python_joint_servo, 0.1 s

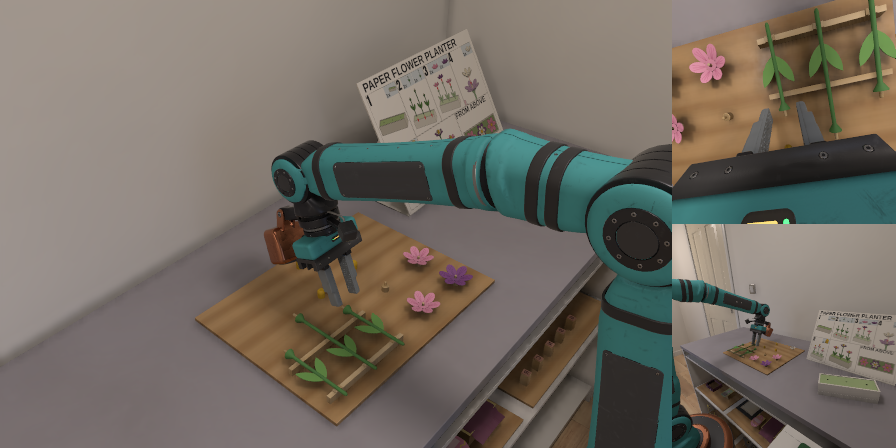R joints -21 3 109 0 90 -1, 549 182 63, -35 -13 -93, -36 93 0, 34. Camera -219 568 819, 73 -36 -58, -45 -89 -1
arm.servo_j([-0.358, 0.051, 1.896, -0.004, 1.577, -0.012])
arm.gripper.move(0.034)

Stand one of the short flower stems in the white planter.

arm.servo_j([-0.356, 0.085, 1.915, -0.006, 1.593, -0.013])
